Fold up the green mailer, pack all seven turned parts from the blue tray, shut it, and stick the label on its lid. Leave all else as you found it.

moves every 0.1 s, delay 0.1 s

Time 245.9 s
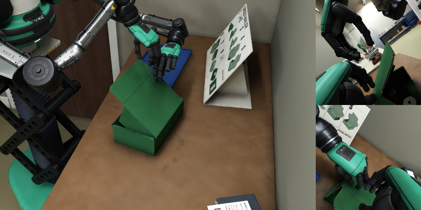C540 R490655498487599505594514470030t515525624i521569626m504570625r488570621l473572609e417641452 L501676500481582446527557577010t516466625i524441625m506441626r490460566l478461559e460656600

R493500505500497501500 L493500506500498500500 B506509487
R494500504 L494500504500498500500 B505507490
R496500502500498500500 L496500503 B504506492
R498499501 L497500502 B503504495
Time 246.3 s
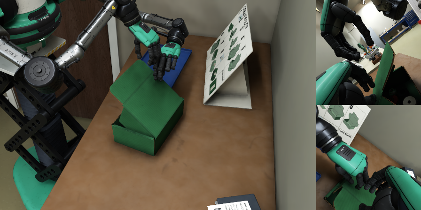C540 R490655498487599505594514469030t515525624i521569626m504570625r488570621l473572609e417642452 L501676500481582446528557577011t515467624i524441625m506441626r490460566l478461559e463657603

Lt500501501
hold
hold
R499500500 Lt500501500
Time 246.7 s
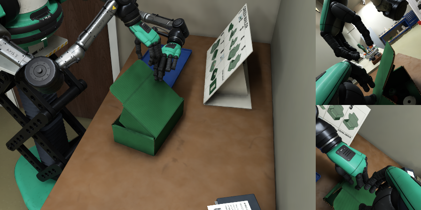C540 R490655498487599504594514470030t515525624i521569626m504570625r488570621l473572609e417642452 L501676500481582446528557577011t515466625i524441625m506441626r490460566l478461559e464657603

hold
Lt501500500
hold
R499499500
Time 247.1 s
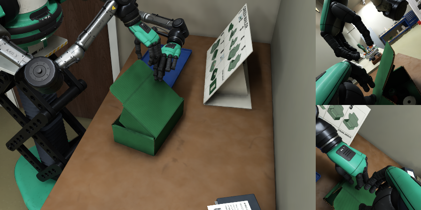C540 R490655498487599504594514470030t515525624i521569626m504570625r488570621l473572609e417642452 L501676500481582446528557577010t515466625i524441625m506441626r490460566l478461559e464657603

hold
Lt500499500
R499499500t500498500i500502500m500501500r500501500l500502500
R495486502499500497500t500497500i500503500m500503500r500503500l500503500e502491496
R490471505498501494500e503485494
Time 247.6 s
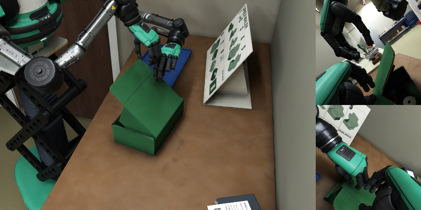C540 R490654498487599504594514470032t515524624i521570626m504570625r488571621l473573609e417641452 L501676500481582446528557577010t515466625i524441625m506441626r490460566l478461559e464657603

R487472506494502486500
R486486505491504478500
R486497505489505473500
R486500505488505472500
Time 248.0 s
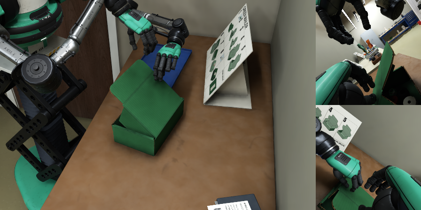C540 R486645500511599495593488466036t515522624i521572626m504573625r488573621l473575609e415640447 L501676500481582446528557577009t515465625i524441625m506441626r490460566l478461559e464657603

R487501505488504472500 L507499495
R487501505488504472500 L516499490
R487501504489505472500e496500494 L522498486
R488502504489505472500 L523497486
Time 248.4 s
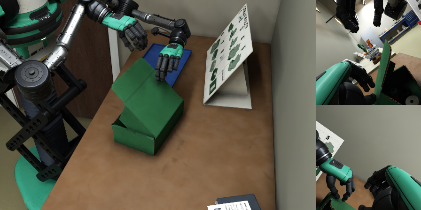C540 R482645502548585477578447466036t515522624i521572626m504573625r488573621l473575609e412642444 L505676497481582446528557577009t515465625i524441625m506441626r490460566l478461559e466656597

R492501503492503480500 L524495491500498500500
L526493498500495500500
L528497502501492499500
L528506501503489499500
